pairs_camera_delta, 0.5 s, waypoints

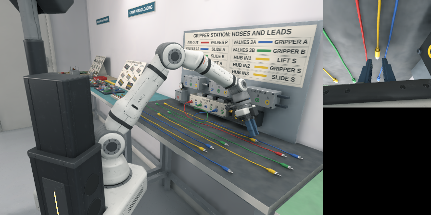R 419 116 891, 30 95 -10, 76 -18 62, 21. Base. Camera 408, 2 -95 -30

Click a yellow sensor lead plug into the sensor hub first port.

position x=+1 y=+25 z=+9 rotation rx=+1.1 ry=+3.2 rz=-0.7 grip=-5 | base forward=+0 left=+0 turn_left=+0.0
